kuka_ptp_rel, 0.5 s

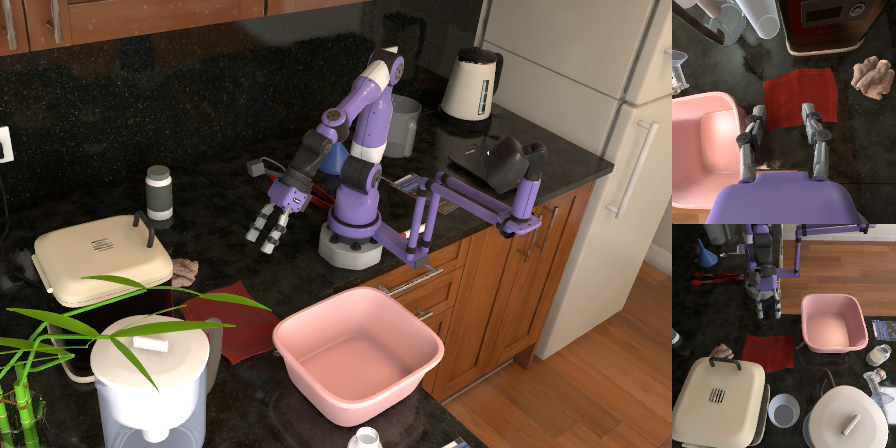R joints -21 -18 132 10 28 -160, 309 75 191, 62 8 -78, -7 -99 -15, 45. Camera 937 952 973, -56 -61 -56, -77 62 10

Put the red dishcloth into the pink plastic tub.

PTP_REL {A1 3.89, A2 24.01, A3 -10.19, A4 -1.41, A5 1.36, A6 -4.45}
GRIP(38.5)
